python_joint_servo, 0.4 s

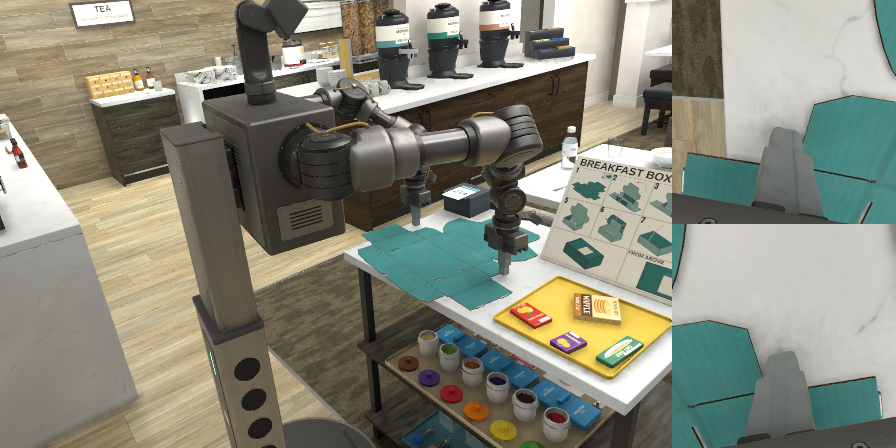R joints 91 12 -128 75 -53 11 -24, 586 -177 25, -1 0 -100, -1 -100 0, 0. L joints 91 18 -128 75 -54 10 -30, 589 225 25, -1 1 -100, -1 -100 -1, 0. Torso joints 789. Base. Camera -284 -1033 719, 38 83 -41, 88 -46 -10
right.servo_j([1.590, 0.213, -2.239, 1.301, -0.931, 0.188, -0.417])
right.gripper.move(0.000)
left.servo_j([1.591, 0.308, -2.239, 1.311, -0.937, 0.179, -0.528])
left.gripper.move(0.000)
torso.move(0.789)
base.move(0.000, 0.000, 0.000)

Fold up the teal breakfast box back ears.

right.servo_j([1.538, 0.218, -2.197, 1.262, -0.953, 0.149, -0.456])
left.servo_j([1.536, 0.310, -2.193, 1.266, -0.957, 0.144, -0.570])
torso.move(0.790)
